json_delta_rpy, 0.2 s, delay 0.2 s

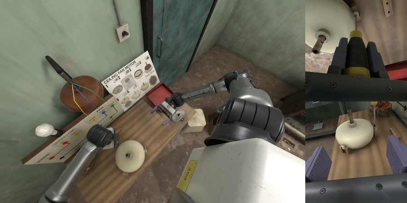R 277 -254 1000, 26 96 -9, 96 -26 0, 94. L 420 -3 1016, 0 0 -100, 66 -75 0, 29. Base. Camera 193 -52 1674, 23 -37 -90, -85 -53 0

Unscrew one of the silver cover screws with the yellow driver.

{"left": {"position": {"x": 0.6, "y": -0.2, "z": 5.8}, "rotation": {"roll": 0.5, "pitch": -0.1, "yaw": -11.5}, "grip": 0.00}}
